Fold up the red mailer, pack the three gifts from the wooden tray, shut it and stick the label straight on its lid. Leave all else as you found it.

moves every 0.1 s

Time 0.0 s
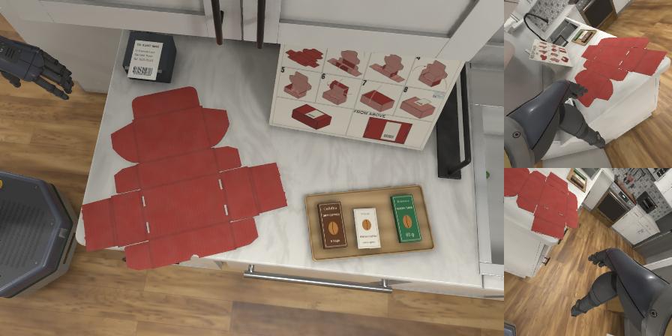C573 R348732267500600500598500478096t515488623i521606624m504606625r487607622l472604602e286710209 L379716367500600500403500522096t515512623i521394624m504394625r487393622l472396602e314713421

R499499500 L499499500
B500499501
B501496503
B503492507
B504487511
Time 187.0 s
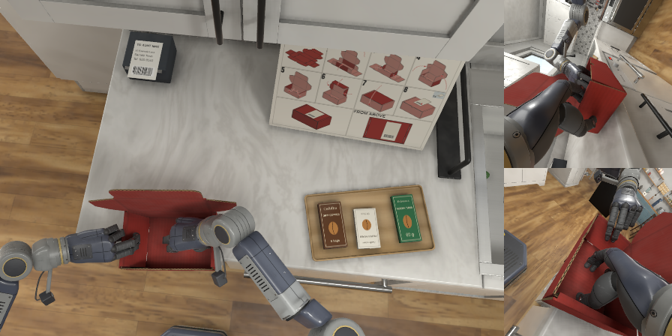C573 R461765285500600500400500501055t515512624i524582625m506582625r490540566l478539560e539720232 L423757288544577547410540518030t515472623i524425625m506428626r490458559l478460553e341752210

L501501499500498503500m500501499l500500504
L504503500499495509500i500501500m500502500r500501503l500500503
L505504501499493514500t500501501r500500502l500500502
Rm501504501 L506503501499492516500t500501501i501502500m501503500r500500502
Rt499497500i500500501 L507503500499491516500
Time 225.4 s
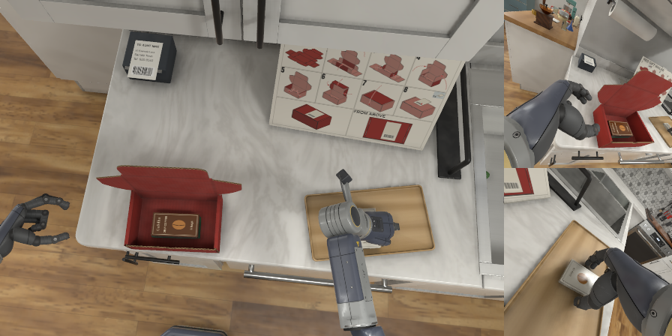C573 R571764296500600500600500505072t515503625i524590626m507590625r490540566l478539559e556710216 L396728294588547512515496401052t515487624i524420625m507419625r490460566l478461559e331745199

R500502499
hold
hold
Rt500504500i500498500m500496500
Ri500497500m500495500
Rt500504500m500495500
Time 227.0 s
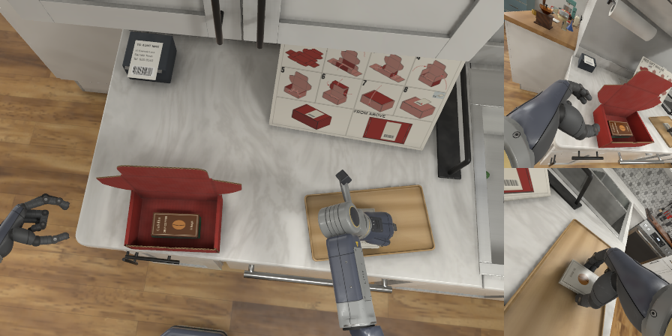C573 R571764296500600500600500505055t515509624i524578626m506580625r490540566l478539559e556710216 L396728294588547512515496401052t515487624i524420625m507419625r490460566l478461559e331745199

Rt500506500m500498500
Rt501511499i500497499m500495499r500500498l500500498
Rt501514499i499495499m500494499r500500497l501500497
Rt501512499i499494499
Rt501512499i499492499m500493499r500500497l501501497
R499496498501500500500r500500497
R494480497505499500500l500500498
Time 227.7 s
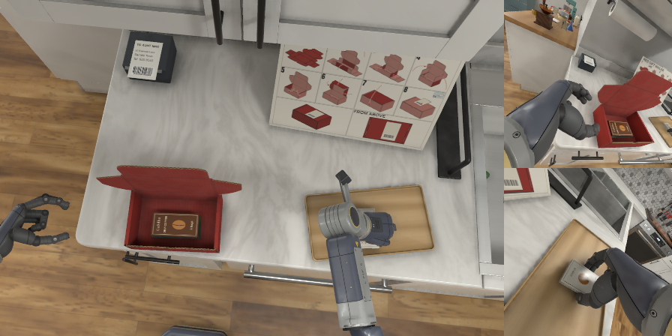C573 R571764296500600500600500505051t515512624i523578625m506578625r490540562l479540555e556710216 L396728294588547512515496401052t515487624i524420625m507419625r490460566l478461559e331745199

R489463497508496499500r500500497l500500498e510487486
R484464495508490499500e511487484
R480473495507485498500t500512499r500501497l500501498e511493480
R477479496506482498500e509494483
R473481497505482498500
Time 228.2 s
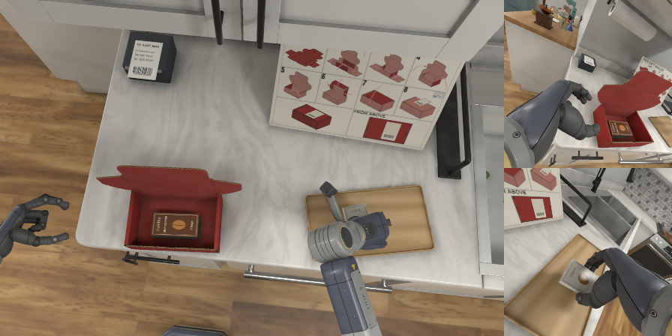C573 R562748295501599514597495525051t515512624i523578625m506578625r490541558l479541552e562705206 L396728294588547512515496401052t515487624i524420625m507419625r490460566l478461559e331745199

R469483496504482497500r499501499l500501499
R466484495504482496500
R463486495504482496500e503497493
R460488496503482497500r500501499l500500499e501496498
R457490496502482496500e500496502
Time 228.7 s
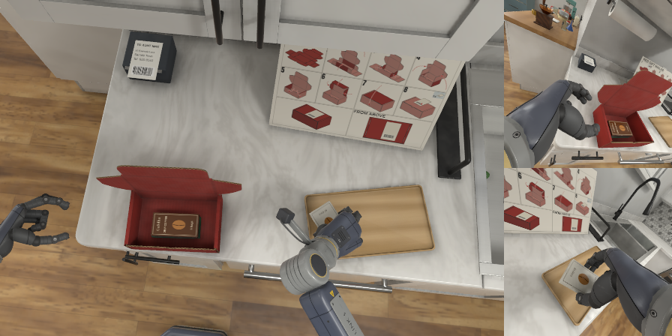C573 R542740293502598522582486556051t515512624i523578625m506578625r490542557l478542551e563703202 L396728294588547512515496401052t515487624i524420625m507419625r490460566l478461559e331745199

R455492497501481496500e497495508
R453494497500481496500e496495511
R451494497500482496500e495495514 L500499499
R449496497499482496500e491494520
R449498498499482497500e490493522
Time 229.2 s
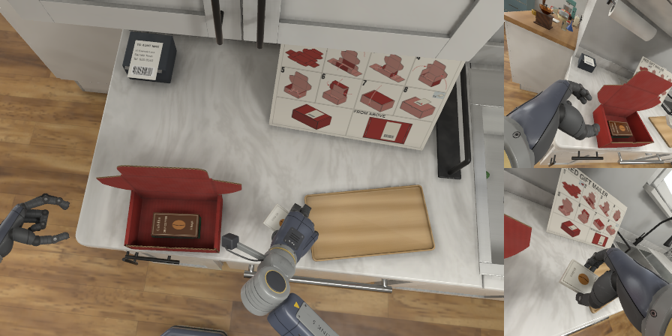C573 R516737293502597523556480580051t515512624i523578625m506578625r490542556l478542551e561700209 L396728294588547512515496401052t515487624i524420625m507419625r490460566l478461559e331745198

R449499499498481497500
R448499499497481497500
R448500500496482497500e481495529
R449502501496482497500e479495528
R450503502496482497500e478496527
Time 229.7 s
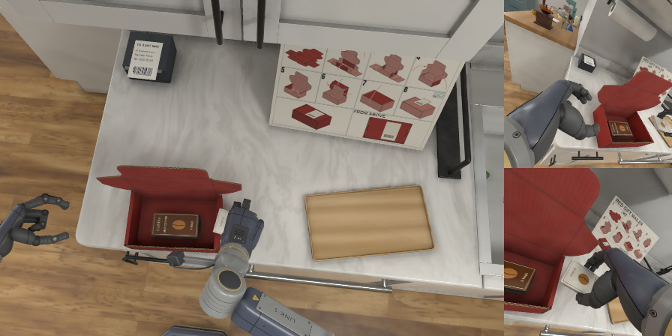C573 R487737293501598517524483596051t515512624i523578625m506578625r490542556l478542551e552697224 L396728294588547512515496401052t515487624i524420625m507419625r490460566l478461559e331745199

R451505502495483498500e475497527
R450505504494488499500e469498530
R449506506494494500500e461501533
R448508507493498500500e456502532
R452509508493499501500e456503527
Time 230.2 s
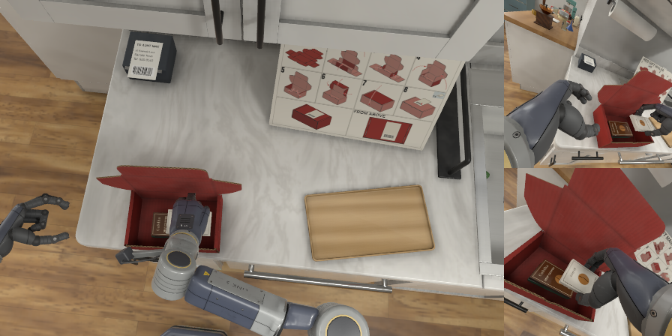C573 R459741296501600506505494600051t515512624i524578625m506578625r490542556l478542551e533696241 L396728294588547512515496401052t515487624i524420625m507419625r490460566l478461559e331745199

R471505505496500501500e472500515
R491500500e490501505
Re500501500
R503499498
R502502499
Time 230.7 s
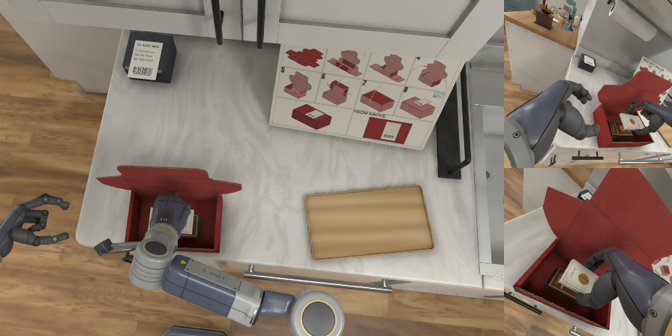C573 R452743297500600502505498600051t515512624i524578625m506578625r490542556l478542551e526697245 L396728294588547512515496401052t515487624i524420625m507419625r490460566l478461559e331745199

R500511500
R500521499
R501524499
R501521499
R501516499e499507500
